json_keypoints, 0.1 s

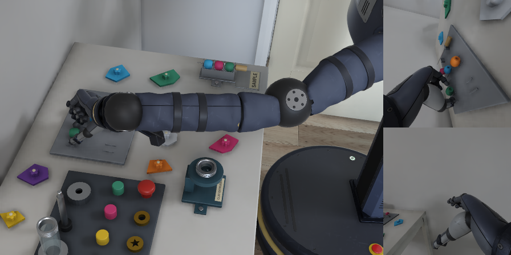R 544 -224 168, 47 63 -62, 88 -26 40, 96, tips 15 -12 123, 21 106 124, 4 106 125, -13 107 122, -28 104 102. L 776 336 25, 66 2 -76, -3 100 0, 20, tips 15 -22 124, 15 -71 126, 6 -44 74, -10 -40 66, -21 -39 59. Camera 559 1165 866, -2 -71 -70, -100 -1 5
{"right": {"points": [487.4, -299.7, 242.3, 492.5, -208.2, 145.5, 594.5, -238.8, 191.4], "thumb": [14.9, -12.0, 123.1], "index": [21.1, 105.6, 124.2], "middle": [3.9, 106.3, 125.3], "ring": [-12.5, 106.7, 121.6], "little": [-28.2, 104.4, 102.2]}, "left": {"points": [697.0, 334.1, 115.2, 775.2, 356.4, 24.6, 776.2, 316.2, 24.5], "thumb": [14.9, -22.1, 124.3], "index": [15.4, -70.9, 125.6], "middle": [6.1, -43.7, 73.8], "ring": [-9.9, -40.0, 66.0], "little": [-21.4, -39.2, 59.3]}}

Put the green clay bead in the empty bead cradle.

{"right": {"points": [487.1, -299.4, 242.4, 492.4, -207.9, 145.7, 594.3, -238.8, 191.6]}, "left": {"points": [697.0, 334.1, 112.8, 775.4, 353.6, 22.4, 776.3, 319.0, 22.4], "thumb": [14.9, -26.1, 124.3], "index": [15.4, -65.9, 125.6], "middle": [6.0, -43.0, 73.5], "ring": [-10.0, -40.1, 65.4], "little": [-21.4, -38.6, 59.3]}}
